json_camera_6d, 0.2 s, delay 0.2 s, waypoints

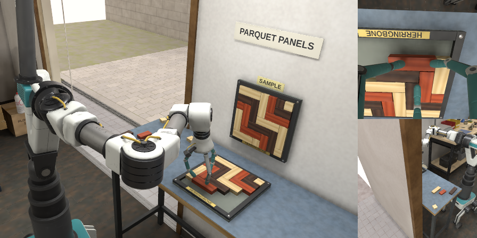R 96 223 1204, 7 82 56, -29 -52 80, 57, tips 0 -35 200, 30 17 199, -31 18 200. Base. Camera 797, 5 -89 -46
{"arm": {"position": [0.096, 0.223, 1.204], "rotation": [-0.954, 0.222, -0.200, -0.289, -0.522, 0.802], "gripper": 0.057, "thumb": [0.000, -0.035, 0.200], "index": [0.030, 0.017, 0.199], "middle": [-0.031, 0.018, 0.200]}, "base": [0.000, 0.000, 0.000]}

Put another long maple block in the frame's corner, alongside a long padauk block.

{"arm": {"position": [0.096, 0.169, 1.311], "rotation": [-0.887, 0.266, -0.377, -0.461, -0.464, 0.757], "gripper": 0.057, "thumb": [0.000, -0.034, 0.200], "index": [0.029, 0.017, 0.199], "middle": [-0.031, 0.018, 0.200]}, "base": [0.000, 0.000, 0.000]}
